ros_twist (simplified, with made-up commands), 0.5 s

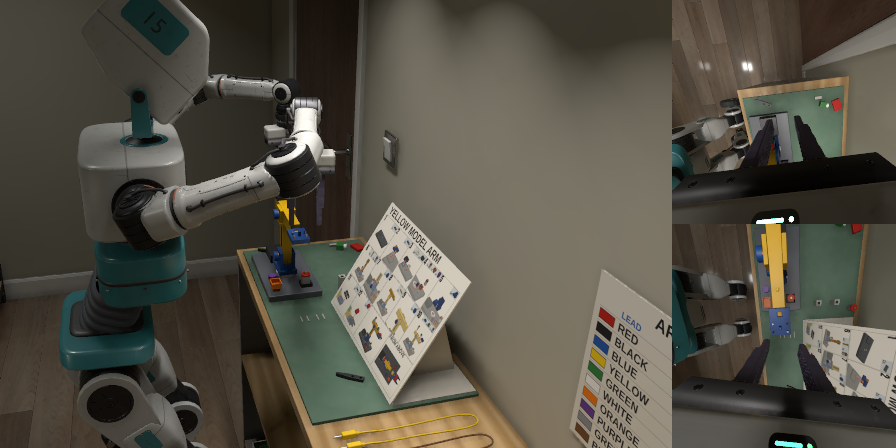R 416 -64 1058, 0 1 -100, 98 -20 0, 52. L 465 279 1021, 4 -2 -100, 100 2 3, 39. Base. Camera 29 -1506 1706, 28 87 -40, 96 -29 3

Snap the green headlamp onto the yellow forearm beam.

right_twist: {linear: {x: 0.021, y: -0.197, z: 0.024}, angular: {x: -0.01, y: 0.01, z: -0.57}}
right_gripper: {position: 0.052}
left_twist: {linear: {x: 0.156, y: -0.029, z: -0.132}, angular: {x: -0.13, y: -0.07, z: 1.11}}
left_gripper: {position: 0.036}
cmd_vel: {linear: {x: 0.000, y: 0.000}, angular: {z: 0.000}}
